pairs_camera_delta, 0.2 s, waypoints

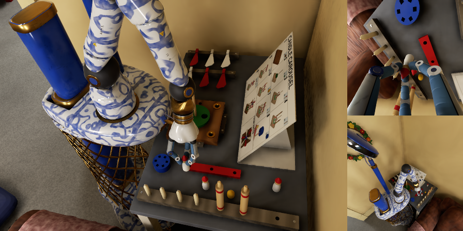R 36 141 921, 5 87 49, 97 -16 19, 14, tips 0 -14 146, 16 9 146, -12 7 146. Base. Camera 1694, -14 -64 -75

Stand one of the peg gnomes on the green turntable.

position x=+15 y=-52 z=+1 rotation rx=+0.3 ry=+0.1 rz=+0.4 grip=-14 thumb thumb_x=+0 thumb_y=+10 thumb_z=-4 index index_x=-13 index_y=-7 index_z=-7 middle middle_x=+13 middle_y=-7 middle_z=-8 | base forward=+0 left=+0 turn_left=+0.0
